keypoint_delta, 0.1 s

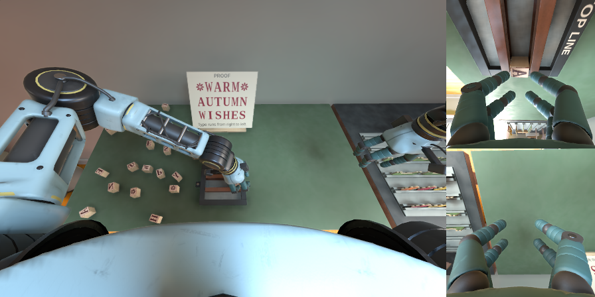R 428 387 188, 0 100 0, -100 0 0, 44, tips 19 -30 131, 19 30 131, -19 30 131, -19 -30 131. L 69 526 170, 39 92 -1, 0 1 100, 31, tips 18 23 130, 19 -25 131, -19 -16 129, -19 16 129. Base. Head 0 60. Camera 580, 0 87 50, 100 0 0

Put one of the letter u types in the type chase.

R500500500501500500501500500t500500500i500500500m500500500r500500500 L494477504499501507501501498t500504501i500497501m500490502r500510502 B500500500 E501500
